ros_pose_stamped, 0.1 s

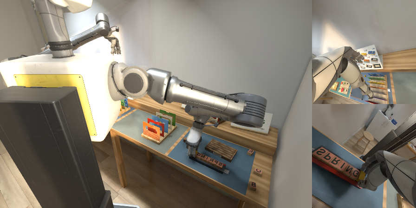R 254 -489 41, 9 -4 -100, -85 52 -9, 27, tips 15 27 134, 26 70 135, 7 71 135, -11 47 60. L 689 56 523, 0 0 -100, -100 0 0, 104, tips 9 10 133, 25 -112 135, 6 -113 135, -11 -113 131. Base. Camera -435 -365 701, 88 11 -45, 11 -99 -3
right_pose: {position: {x: 0.2539, y: -0.4886, z: 0.0407}, orientation: {x: -0.486, y: 0.873, z: -0.037, w: 0.029}}
right_gripper: {position: 0.0268}
right_thumb: {thumb_x: 0.0147, thumb_y: 0.0274, thumb_z: 0.1342}
right_index: {index_x: 0.0259, index_y: 0.0701, index_z: 0.1349}
right_middle: {middle_x: 0.0072, middle_y: 0.0706, middle_z: 0.1349}
right_ring: {ring_x: -0.0108, ring_y: 0.0471, ring_z: 0.0601}
left_pose: {position: {x: 0.6888, y: 0.0561, z: 0.5228}, orientation: {x: 0.707, y: -0.707, z: -0.001, w: 0.000}}
left_gripper: {position: 0.1037}
left_thumb: {thumb_x: 0.0088, thumb_y: 0.0099, thumb_z: 0.1331}
left_index: {index_x: 0.0249, index_y: -0.1125, index_z: 0.1348}
left_middle: {middle_x: 0.0065, middle_y: -0.1125, middle_z: 0.1353}
left_ring: {ring_x: -0.0114, ring_y: -0.1133, ring_z: 0.1313}
base: {forward: 0.0000, left: 0.0000, turn_left: 0.000}

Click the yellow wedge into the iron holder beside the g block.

right_pose: {position: {x: 0.2554, y: -0.4891, z: 0.0385}, orientation: {x: -0.486, y: 0.874, z: 0.006, w: 0.003}}
right_gripper: {position: 0.0117}
right_thumb: {thumb_x: 0.0168, thumb_y: 0.0466, thumb_z: 0.1292}
right_index: {index_x: 0.0245, index_y: 0.0614, index_z: 0.1324}
right_middle: {middle_x: 0.0067, middle_y: 0.0621, middle_z: 0.1318}
right_ring: {ring_x: -0.0108, ring_y: 0.0464, ring_z: 0.0604}
left_pose: {position: {x: 0.6887, y: 0.0561, z: 0.5228}, orientation: {x: 0.707, y: -0.707, z: -0.002, w: 0.000}}
base: {forward: -0.0001, left: 0.0000, turn_left: 0.000}
